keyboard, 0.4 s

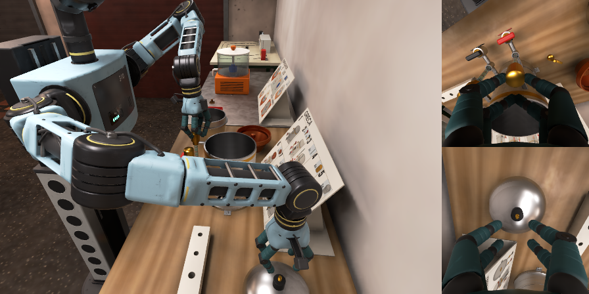R 129 513 320, 1 100 0, -100 1 -7, 41, tips 19 -29 131, 19 28 131, -19 29 131, -19 -29 131. L -80 410 717, 10 99 -7, 53 0 85, 23, tips 19 19 130, 19 -20 131, -19 -5 125, -19 5 125. Base. Camera 634, -1 55 84, 100 2 0

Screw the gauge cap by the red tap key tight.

R> x1 L> a12 s6 e47 x15 thumb 0 6 5 index 0 -8 9 middle 0 -9 10 ring 0 10 11
